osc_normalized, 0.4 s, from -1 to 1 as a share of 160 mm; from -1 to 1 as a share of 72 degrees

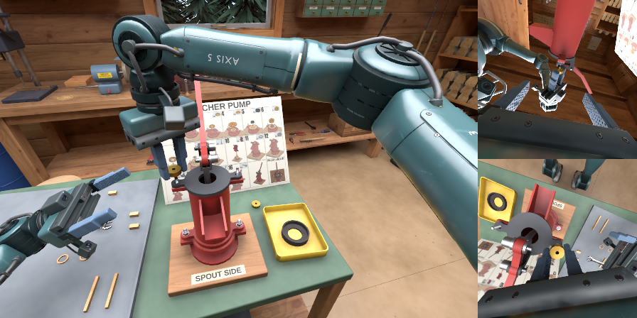R 460 38 263, 0 -1 -100, -53 85 -1, 26. L 458 149 225, 0 -91 41, 100 0 0, 104. Base. Head -11 34. Camera 116 -17 508, 81 -16 -57, -20 -98 0

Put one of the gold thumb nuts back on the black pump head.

[-0.007, 0.001, -0.012, 0.000, 0.000, 0.000, 0.68, 0.000, 0.000, 0.000, 0.000, 0.000, 0.000, -0.89, 0.000, 0.000, 0.000, 0.000, 0.000]
